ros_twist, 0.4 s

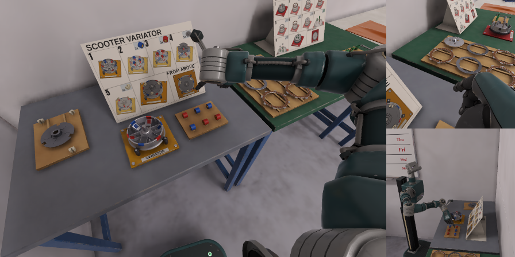R 614 -217 157, 49 21 -85, 36 -93 -2, 72, tips 15 -12 123, 15 106 124, 6 44 75, -10 40 67, -21 39 60. Base. Camera 126 -23 555, 59 -15 -80, -25 -97 0

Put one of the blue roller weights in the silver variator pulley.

twist: {linear: {x: -0.035, y: -0.034, z: -0.003}, angular: {x: -0.05, y: 0.06, z: -0.24}}
gripper: {position: 0.072}
thumb: {thumb_x: 0.000, thumb_y: 0.000, thumb_z: 0.000}
index: {index_x: 0.000, index_y: 0.000, index_z: 0.000}
middle: {middle_x: 0.000, middle_y: 0.000, middle_z: 0.000}
ring: {ring_x: 0.000, ring_y: 0.000, ring_z: 0.000}
little: {little_x: 0.000, little_y: 0.000, little_z: 0.000}
cmd_vel: {linear: {x: 0.000, y: 0.000}, angular: {z: 0.000}}
